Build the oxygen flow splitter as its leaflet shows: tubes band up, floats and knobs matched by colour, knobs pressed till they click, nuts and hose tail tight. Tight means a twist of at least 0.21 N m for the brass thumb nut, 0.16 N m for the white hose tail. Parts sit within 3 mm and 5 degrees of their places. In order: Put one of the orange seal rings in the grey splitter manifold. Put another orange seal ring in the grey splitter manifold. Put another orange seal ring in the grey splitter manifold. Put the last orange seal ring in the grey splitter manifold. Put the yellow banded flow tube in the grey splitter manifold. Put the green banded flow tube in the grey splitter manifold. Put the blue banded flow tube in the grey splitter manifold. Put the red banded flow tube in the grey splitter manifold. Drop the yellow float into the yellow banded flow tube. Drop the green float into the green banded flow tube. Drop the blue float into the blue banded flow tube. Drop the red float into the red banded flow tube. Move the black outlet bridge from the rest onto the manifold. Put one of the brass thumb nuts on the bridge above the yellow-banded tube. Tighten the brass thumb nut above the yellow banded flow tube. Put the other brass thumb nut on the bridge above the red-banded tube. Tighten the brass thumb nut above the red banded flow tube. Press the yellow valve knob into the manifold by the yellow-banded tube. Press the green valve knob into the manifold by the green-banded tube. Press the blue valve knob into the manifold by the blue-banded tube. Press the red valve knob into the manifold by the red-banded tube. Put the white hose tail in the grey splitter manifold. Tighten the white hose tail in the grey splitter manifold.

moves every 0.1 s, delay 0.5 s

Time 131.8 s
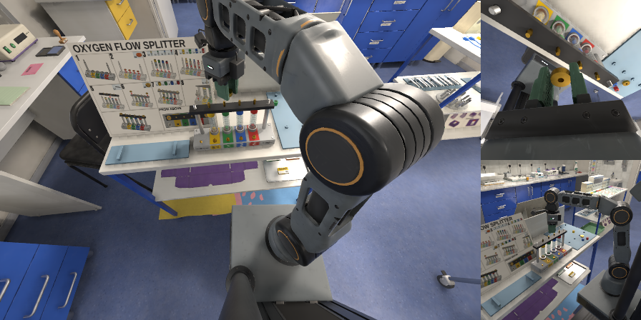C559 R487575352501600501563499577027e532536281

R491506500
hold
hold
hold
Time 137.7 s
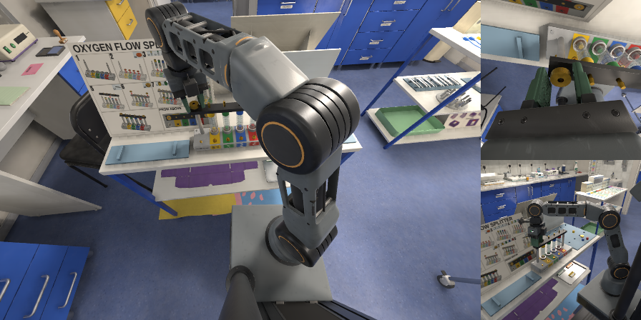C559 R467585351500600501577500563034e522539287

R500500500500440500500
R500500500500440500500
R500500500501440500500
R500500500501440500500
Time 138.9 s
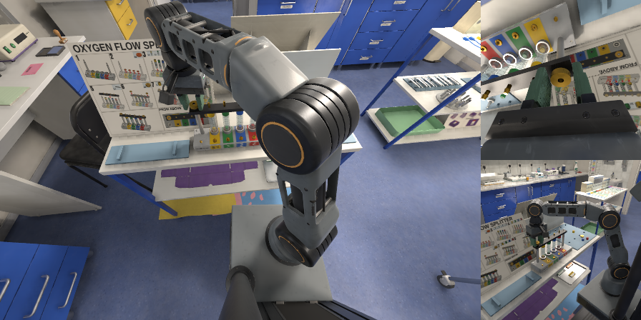C559 R467585352500600501400500494034e522540287

hold
R500500500500502500493
R500500500500511500500
R500500500500523500500
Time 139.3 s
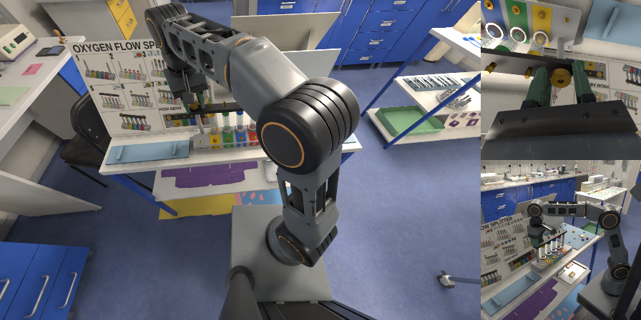C559 R467585352500600501410500456031e522540287

R500500500500539500500
R500500500500553500500
R500500500500559500500
R500500500500560500500
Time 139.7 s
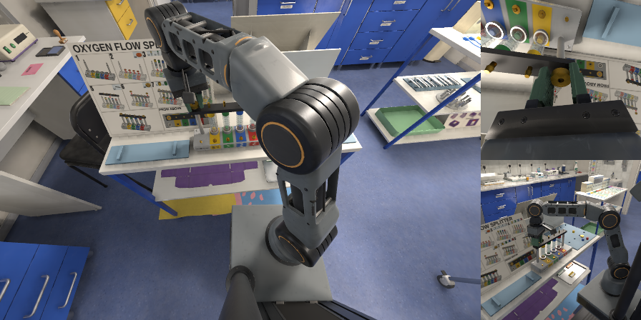C559 R467585352500600501409500458026e522540287

R500500500500560501500
R500500500500560501500
R500500500500560501500
R500500500500560500500
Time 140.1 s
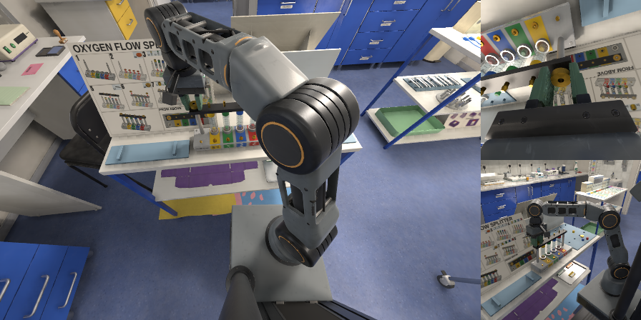C559 R467585352500600501402500519026e522540287

R501500499500560500500
R501500499500560501500
R501500499500560501500
R501500499500560500500
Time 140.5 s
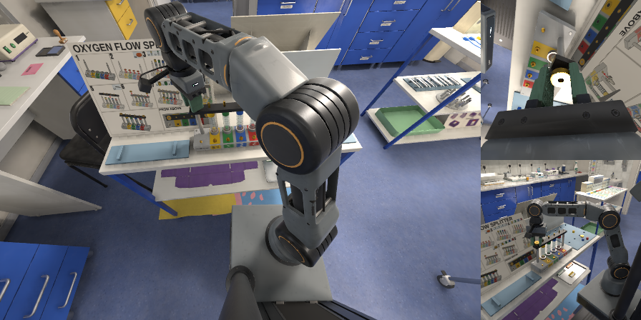C559 R467585352500600501452499588026e522540287

R501500499499560500500
R500500499499560500500
R500500499499560500500
R500500499500560501500
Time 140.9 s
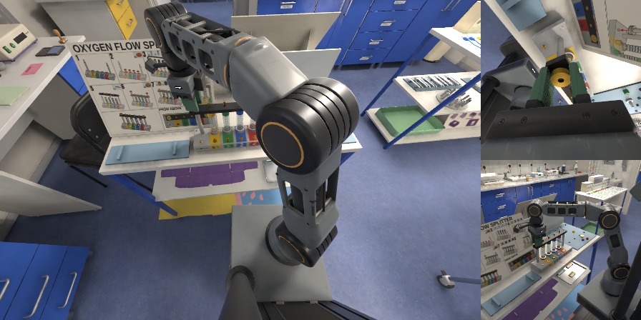C559 R467585352500600501537499593026e523539287

R500500499500560501500
R500500499500560501500
R500500499500560501500
R500500499500560501500
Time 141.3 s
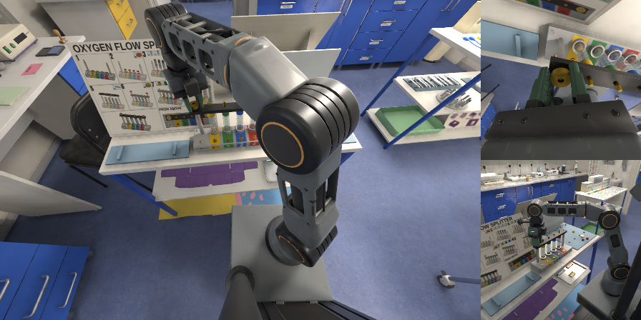C559 R467585352500600501591500541026e522540287

R500500499500560501500
R500500499500560501500
R500500499500560501500
R500500499500559501500
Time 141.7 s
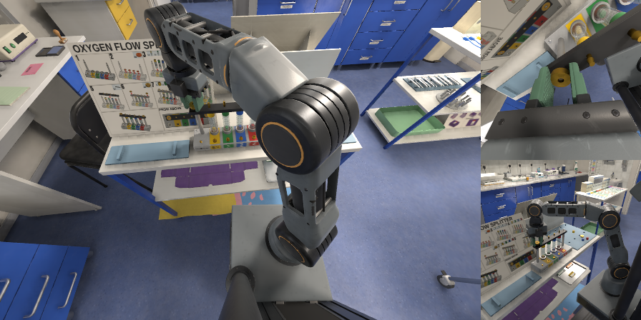C559 R467585352500600501590500456026e522540287

R500500499500552501500
R500500499500541501510
R500500499500524500508
hold
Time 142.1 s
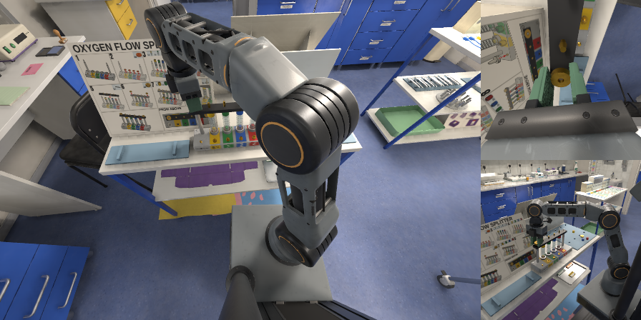C559 R467585352500600501523501403026e522540287

hold
hold
hold
hold
